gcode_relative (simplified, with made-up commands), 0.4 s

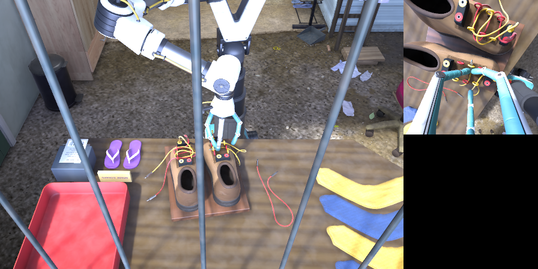R 482 -151 911, 15 -10 -98, -97 19 -16, 37, tips 0 -7 202, 6 5 201, -52 30 200. Base. Camera 1298 -304 1835, -69 8 -72, 14 99 -2

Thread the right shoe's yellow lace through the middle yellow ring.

G91 G1 X0.4 Y0.1 Z-0.2 A0.0 B0.0 C0.0 S40.3
M100 (thumb) 0.0 -9.5 -2.7
M100 (index) 6.7 -1.3 -2.2
